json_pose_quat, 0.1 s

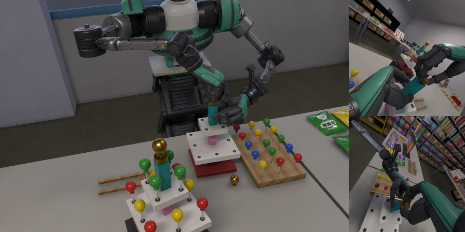R 504 -7 279, 0 -1 -100, 36 93 -1, 20, tips 16 31 124, 24 65 125, 6 66 125, -10 40 60, -21 39 54. L 508 6 218, -5 -98 -21, -100 5 0, 21, tips 14 -28 124, 23 -63 126, 6 -64 125, -10 -43 56, -22 -42 51. Base. Camera 1254 -273 754, -82 15 -56, 21 98 -6
{"right": {"position": [0.504, -0.007, 0.279], "rotation": [0.000, 0.185, 0.983, -0.003], "gripper": 0.020, "thumb": [0.016, 0.031, 0.124], "index": [0.024, 0.065, 0.125], "middle": [0.006, 0.066, 0.125], "ring": [-0.010, 0.040, 0.060], "little": [-0.021, 0.039, 0.054]}, "left": {"position": [0.508, 0.006, 0.218], "rotation": [0.457, 0.537, -0.562, 0.432], "gripper": 0.021, "thumb": [0.014, -0.028, 0.124], "index": [0.023, -0.063, 0.126], "middle": [0.006, -0.064, 0.125], "ring": [-0.010, -0.043, 0.056], "little": [-0.022, -0.042, 0.051]}, "base": [0.000, 0.000, 0.000]}

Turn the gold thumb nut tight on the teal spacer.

{"right": {"position": [0.507, -0.007, 0.279], "rotation": [0.003, 0.377, 0.926, -0.001], "gripper": 0.005, "thumb": [0.017, 0.050, 0.117], "index": [0.023, 0.058, 0.123], "middle": [0.006, 0.056, 0.121], "ring": [-0.010, 0.040, 0.058], "little": [-0.021, 0.040, 0.052]}, "left": {"position": [0.507, 0.006, 0.218], "rotation": [0.457, 0.537, -0.563, 0.432], "gripper": 0.006, "thumb": [0.015, -0.049, 0.118], "index": [0.021, -0.048, 0.121], "middle": [0.005, -0.055, 0.121], "ring": [-0.011, -0.042, 0.056], "little": [-0.021, -0.041, 0.051]}}
